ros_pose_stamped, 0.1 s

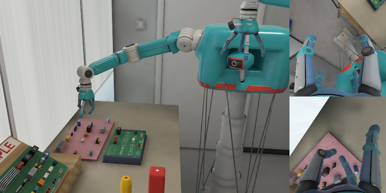R 165 -777 911, 7 0 -100, -9 100 0, 13, tips 0 -13 123, 90 0 114, 0 13 123, -96 0 108. L 349 -56 1304, 0 0 -100, 0 -100 0, 126, tips 0 73 123, 73 0 123, 0 -73 123, -73 0 123. Base. Camera 1424 -225 1512, -92 -17 -35, -19 98 2
right_pose: {position: {x: 0.1653, y: -0.7767, z: 0.9110}, orientation: {x: -0.047, y: 0.998, z: 0.001, w: 0.035}}
right_gripper: {position: 0.0126}
right_thumb: {thumb_x: 0.0000, thumb_y: -0.0129, thumb_z: 0.1235}
right_index: {index_x: 0.0901, index_y: 0.0000, index_z: 0.1138}
right_middle: {middle_x: 0.0000, middle_y: 0.0131, middle_z: 0.1232}
right_ring: {ring_x: -0.0965, ring_y: 0.0000, ring_z: 0.1082}
left_pose: {position: {x: 0.3492, y: -0.0558, z: 1.3040}, orientation: {x: 1.000, y: 0.000, z: 0.000, w: 0.000}}
left_gripper: {position: 0.1261}
left_thumb: {thumb_x: 0.0000, thumb_y: 0.0727, thumb_z: 0.1231}
left_index: {index_x: 0.0728, index_y: 0.0000, index_z: 0.1231}
left_middle: {middle_x: 0.0000, middle_y: -0.0728, middle_z: 0.1231}
left_ring: {ring_x: -0.0728, ring_y: 0.0000, ring_z: 0.1231}
base: {forward: 0.0000, left: 0.0000, turn_left: 0.000}

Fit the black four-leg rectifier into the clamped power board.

right_pose: {position: {x: 0.1652, y: -0.7767, z: 0.9112}, orientation: {x: -0.047, y: 0.998, z: 0.000, w: 0.035}}
right_gripper: {position: 0.0135}
right_thumb: {thumb_x: 0.0000, thumb_y: -0.0135, thumb_z: 0.1235}
right_index: {index_x: 0.0937, index_y: 0.0000, index_z: 0.1105}
right_middle: {middle_x: 0.0000, middle_y: 0.0135, middle_z: 0.1234}
right_ring: {ring_x: -0.0958, ring_y: 0.0000, ring_z: 0.1088}
left_pose: {position: {x: 0.3485, y: -0.0561, z: 1.3041}, orientation: {x: 1.000, y: 0.000, z: 0.000, w: 0.000}}
base: {forward: 0.0029, left: 0.0000, turn_left: 0.000}
